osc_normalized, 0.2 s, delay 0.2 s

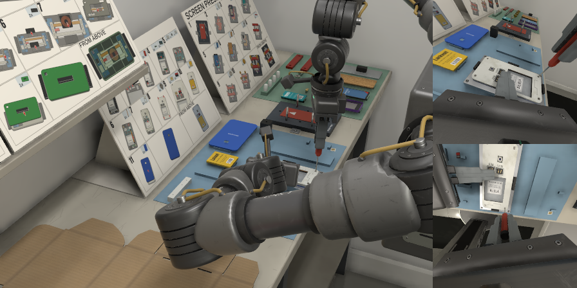R 362 -260 100, 0 0 -100, 39 -92 0, 14. L 439 -209 34, 19 -88 -42, -98 -21 0, 0. Base. Camera 17 1048 823, 36 -79 -49, -90 -43 4

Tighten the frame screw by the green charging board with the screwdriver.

[0.003, 0.005, 0.000, -0.002, 0.001, -0.637, 1.00, 0.000, 0.000, 0.000, 0.000, 0.000, 0.000, 1.00, 0.000, 0.000, 0.000]
